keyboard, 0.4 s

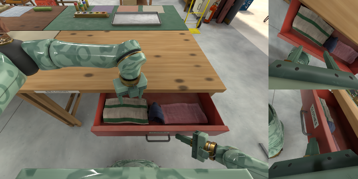R 224 570 113, -65 58 49, 2 -64 77, 0. L -16 386 229, -1 100 -1, 94 1 34, 72. Base. Head 0 55. Camera 1287, 0 81 58, 100 0 0

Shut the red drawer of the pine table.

R> d1 f1 w76 i13 e7 l4 B 0 0 0.1
